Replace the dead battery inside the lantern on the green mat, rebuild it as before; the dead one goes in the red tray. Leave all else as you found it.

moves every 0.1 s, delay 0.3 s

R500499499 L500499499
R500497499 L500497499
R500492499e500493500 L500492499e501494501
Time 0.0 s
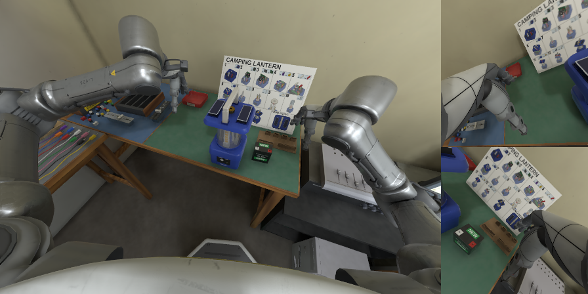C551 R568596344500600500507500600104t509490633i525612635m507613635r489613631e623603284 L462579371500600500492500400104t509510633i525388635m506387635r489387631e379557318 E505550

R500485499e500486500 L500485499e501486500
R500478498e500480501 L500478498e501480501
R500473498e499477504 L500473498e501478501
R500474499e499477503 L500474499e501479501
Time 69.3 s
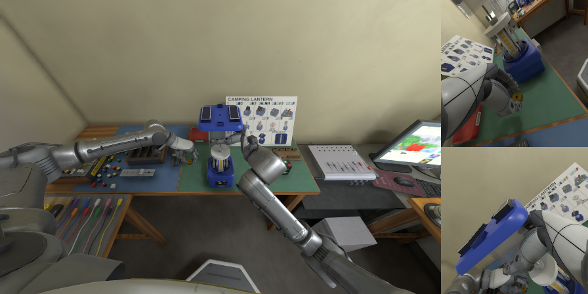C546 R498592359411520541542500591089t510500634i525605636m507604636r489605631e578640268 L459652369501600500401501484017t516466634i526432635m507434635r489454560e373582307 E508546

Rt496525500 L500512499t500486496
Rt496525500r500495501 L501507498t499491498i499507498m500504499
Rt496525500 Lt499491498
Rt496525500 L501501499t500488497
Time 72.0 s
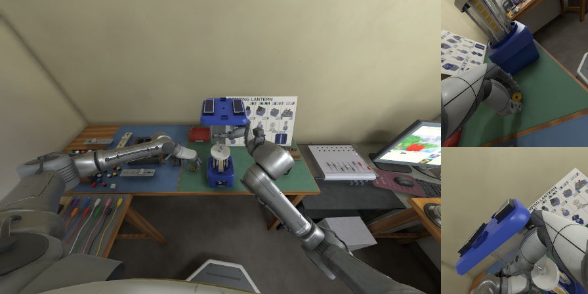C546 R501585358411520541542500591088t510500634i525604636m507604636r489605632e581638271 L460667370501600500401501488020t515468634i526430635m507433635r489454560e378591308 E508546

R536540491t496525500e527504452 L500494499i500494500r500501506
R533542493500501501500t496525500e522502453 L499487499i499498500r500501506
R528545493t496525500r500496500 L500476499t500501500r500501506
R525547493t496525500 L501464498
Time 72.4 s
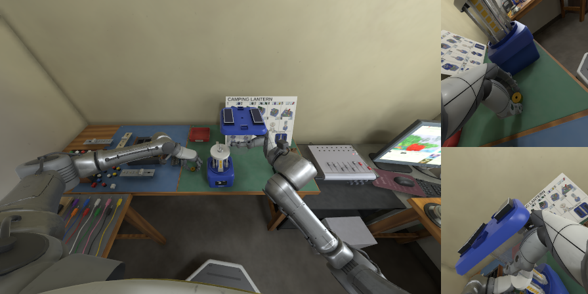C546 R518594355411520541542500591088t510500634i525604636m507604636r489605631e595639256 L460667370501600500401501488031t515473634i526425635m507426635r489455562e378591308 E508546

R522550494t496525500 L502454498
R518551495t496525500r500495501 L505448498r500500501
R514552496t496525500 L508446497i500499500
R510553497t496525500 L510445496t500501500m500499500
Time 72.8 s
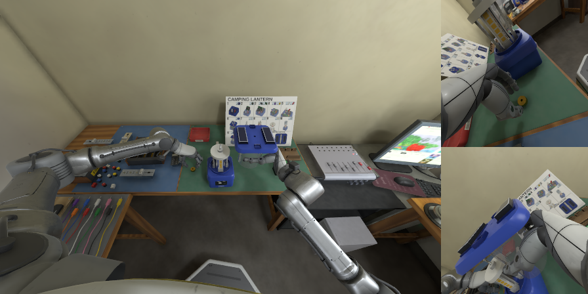C546 R529611352411519541542501591088t510500634i525604636m507604636r489605632e602640237 L460661370501600500401501488038t514476634i525423635m507422635r489456569e375586308 E508546

R507550498t496525500r500496500 L514446494t499504500i500495500m500496500
R505546498t496525500 L518448493t499507500i500492500m500493500
R503537498t496525500 L524450492t498510500i500490500m500490500e507477514
R501528499t496525500r500495501 L528452491t498511500i500490500m500489500e512480517
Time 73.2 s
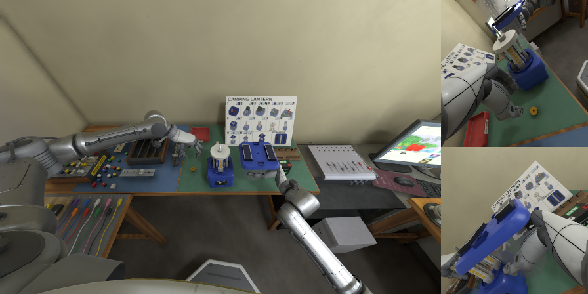C546 R536636351411519541542500591088t510500634i525604636m507604636r489605632e601641226 L463636369501600501401501488038t514476634i525422635m507422635r489456571e373576310 E508546

R500517499t496525500 L532455489t498511500i500489500m500489500e515485518
R500511499t496525500 L537460487500500499500t498511500i500489500m500489500e518488519
R501505499t496525500r500496500 L541465486t498511500i500489500m500489500e524491522
R500501499t496525500 L544470485t498511500i500490500m500489500
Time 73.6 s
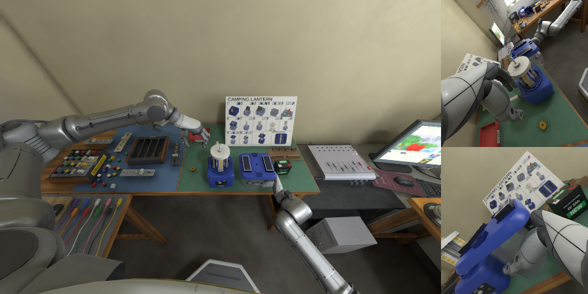C546 R537652351411519541542500591088t510500634i525604636m507604636r489605631e597642223 L472615366501600501401501488059t512487634i525411635m507411635r489456571e375566315 E508546

Rt496525500 L542485485499500499500t499509500i500492500m500491500
Rt496525500r500495501 L535505487i500495500
Rt496525500 L522518491
Rt496525500 L510521495
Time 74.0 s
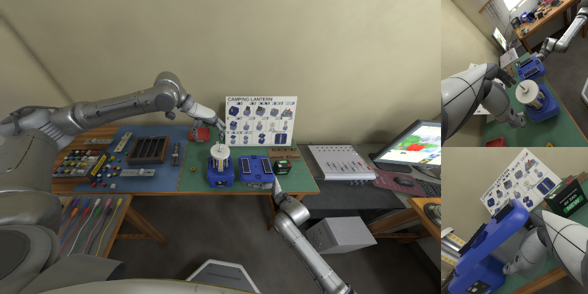C546 R537655351411519542542501591088t510500634i525604636m507604636r489605631e596643223 L486602362501600501401501487085t510499634i525399635m507398635r489456571e384562324 E508546

Rt496525500 L502515498
Rt496525500r500496500 L500507499
Rt496525500
Rt496525500
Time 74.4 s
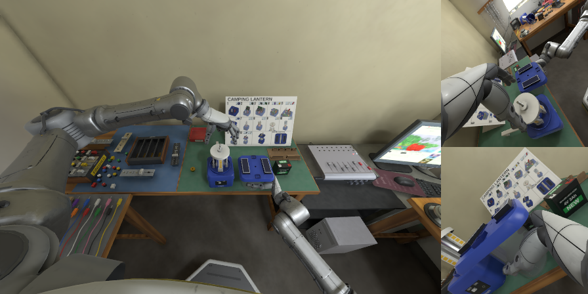C546 R537655351411520542543501591088t510500634i525604636m507604636r489605632e596643223 L499605357502600500401502487098t509506634i525392635m507392635r489456571e391567328 E508546

Rt496525500r500495501
Rt496525500
Rt496525500
Rt496525500
Rt496525500r500496500
Rt496525500 L499499499
Rt496525500
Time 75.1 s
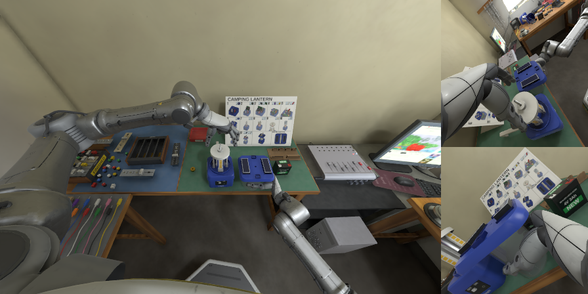C546 R537655351411520542542501591088t510500634i525604636m507604636r489605632e596643223 L499607357502600500401502487098t509506634i525392635m507392635r489456571e391569327 E508546

Rt496525500m499491500r500495501
Rt496525500
Rt496525500
Rt497517500i500495501m500493500r500497500 L500501499
Rt499505500i500499500m500498500r500499500 L500508499
Rt500499500i500501500m500501500r500501500 L500515499501500500500
L500518499
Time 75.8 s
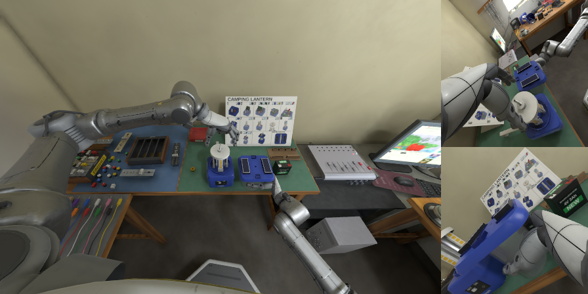C546 R537655351411520542542501591088t510500634i525604636m507604636r489605632e596643223 L499607357502600500401502487098t509506634i525392635m507392635r489456571e391569327 E508546

Ri500501500m500501500r500501500 L500518499
Rt500500501i500501500m500501500r500501500 L500516499
R502500498t500497500i500503500m500503500r500504500 L500513499t500499500i500502500m500502500
R506499496t499492499i500505500m500506500r500507500 L500508499t501496500i500505500m500506500
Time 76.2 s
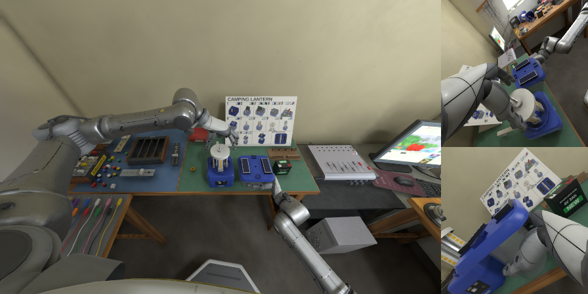C546 R537655351411520542543501591092t510498634i525606635m507605635r489606631e596643223 L499613358502600500401502487098t509506634i525392635m507391635r489456571e390572326 E508546

R511498494m500506500 Lt501493500i500508500m500509500
R514498492 Lt502491500i500510500m500510500
R517498491i499501500 Lt501491500i500504500m500505500
R524497488 Lt500502500i500504500m499500500
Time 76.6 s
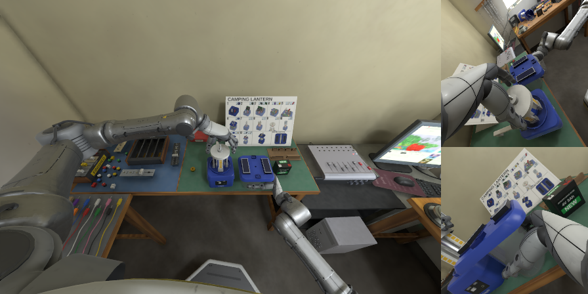C546 R539655350411520542542501591103t509492633i526611635m507610636r489612632e597643223 L499619358502600500401502487091t510503634i525396636m507396635r489456571e391575325 E508546

R529496486 Lt500497500i500501500m500503500
R533497484 Lt500491501i500504501m500506500r500500497
R532497485 Lt500484501i500504501m500507500
R526497487 Lt500486500i500505500r500500497
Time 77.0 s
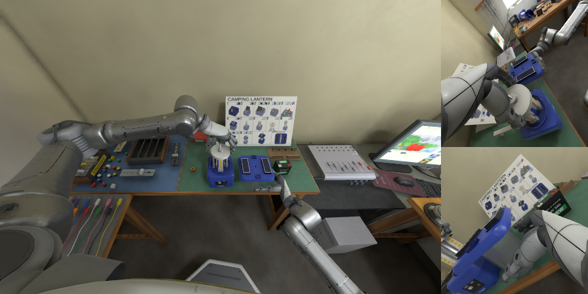C546 R547655346411520542543501590104t509489633i525612635m507613635r489613632e603639219 L499619358502600501401502487082t510500634i525403636m507400635r489456571e391575325 E508546

R518498490 Lt500486500m500508499r500500497
R509498495 L500496499t500486500i500505500r500500497
L500492499t500487500r500499497
L500487499t500486500i499505500r500499497
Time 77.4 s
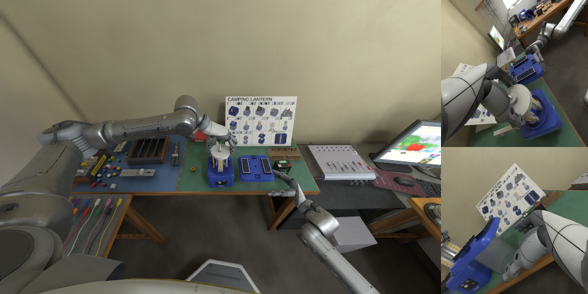C546 R558654341411520542543501591104t509489633i525611635m507613635r489613632e613632214 L499619358502600501401502487078t511497634i526404636m507402635r489456568e390575326 E508546

L499483498t500486501r500499497
L499477498t500486501r500499497
L500473499t500486501
L500476499t500486500r500499498
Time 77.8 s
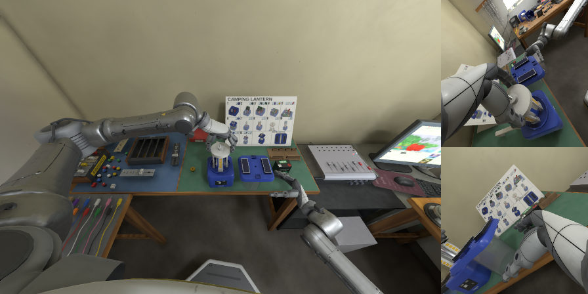C546 R561654340411519542542501591104t509489633i525611635m507613635r489613632e615631212 L499616358502600501401502487078t511498634i526404636m507402635r489455564e390574326 E508546

L500482499t500486500r500499499
L499490499t500486500
Lt500486500
Lt500486501
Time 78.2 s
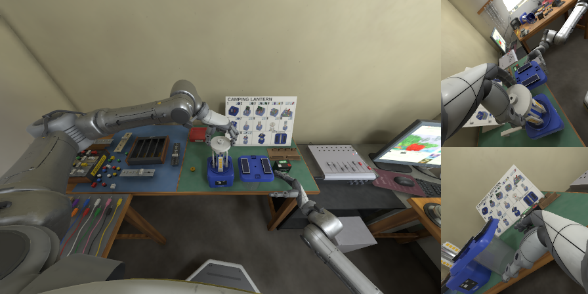C546 R561654340411519542542501591104t509489633i525611635m507613635r489613632e615631213 L499606358502600501401502487078t511498634i525404636m507402635r489454561e390568327 E508546

L500499499t500486501
Lt500486501
Lt500486500
L500494499t500486500
L500486500t500486500
L503481505500503500500t500486500
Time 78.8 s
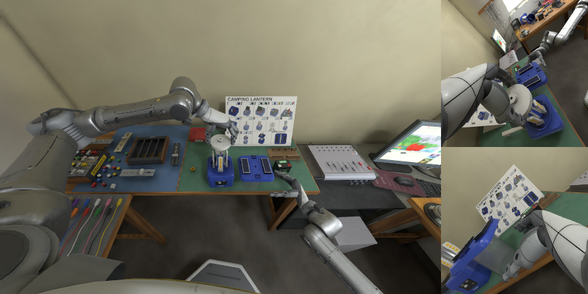C546 R561654340411519542542501591104t509489633i525611635m507613635r489613632e615631213 L499604358502600501401502487078t511497634i525404636m507402635r489454560e390567328 E508546

L509480514500507500500t500486500
L516492524500512500500t500486500
L521513531501515500500t500486501
L521530533501516500500t500486501
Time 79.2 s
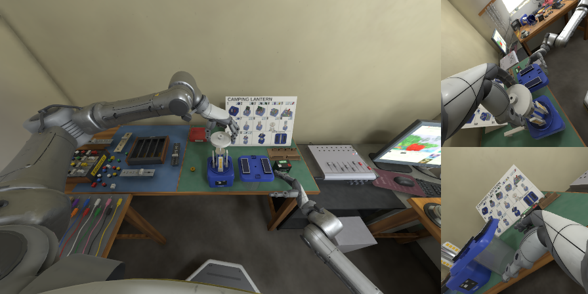C546 R561653340411519542542501591104t509489633i525611635m507613635r489613632e615631213 L499600359502600501401502489078t511497634i525404636m507402635r489454560e391564329 E508546

L520536531501515499500t500486501
L518540528501514499500t500486500i500505500
L516543524502512500500t500486500
L513546521502510500500t500486500e536518506
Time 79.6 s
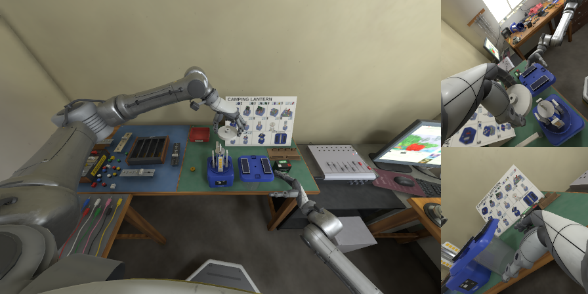C546 R561654340411519542543501590104t509489633i525611635m507613635r489613632e615631212 L507603371502600500400502509078t511497634i525404636m507402635r489454560e404566335 E508546

L512548518502509500500t500487500m499508500
L509550515501508500500t500487501
L507551512501506500500t500486501
L505552510501504500500t500486500
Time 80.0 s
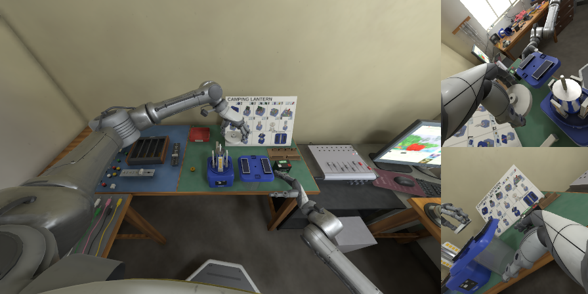C546 R561654340411520542543501590104t509489633i525611635m507613635r489613632e615631212 L513619380503600500403503525078t511497634i526404635m507402635r489454560e420574338 E508546

L504552507502503500500t500486500
L502550504501503500500t500486500
L501545502t500487500e527515494
L500536500t500487500e521511495
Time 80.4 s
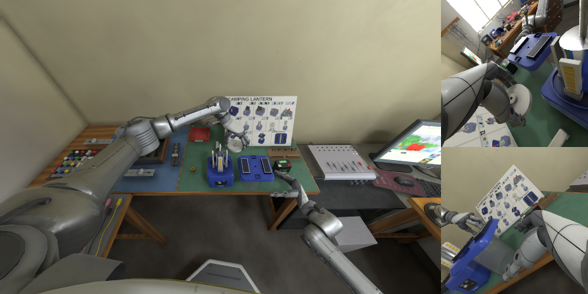C546 R561653340411519542543501590104t509489633i525611635m507613635r489613632e615631212 L518642388503600500407503536078t511497634i526404635m506402635r489454560e433583338 E508546

L499527499t500487500e516509495
L498517499t500486500
L498510499t500486500
L499505499501500500500t499487500
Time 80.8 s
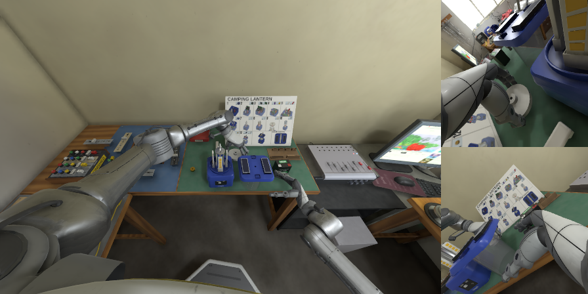C546 R561653340411519542543501591104t509489633i525611635m507613635r489613632e615631212 L519660389504600500408503539078t511497634i526404635m506402635r489454560e443590336 E508546

Lt499487500m500508499
Lt499486501
Lt499486501
Lt499487501m500507500
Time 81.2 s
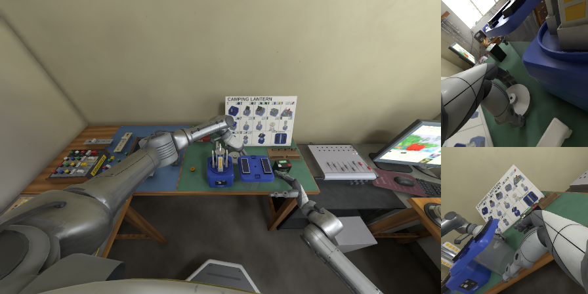C546 R561653340411519542542501591104t509489633i525611635m507613635r489613632e615631212 L519667389503600501408503539078t511497634i526404635m506402635r489454560e446592334 E508546

Lt500494500i500502500m500503500
Lt500500499i500499500m499500500
Lm500499500
R499499499 Lt500501500i500499500
Li500499500m500499500
Lt500502501i500498500m500499500
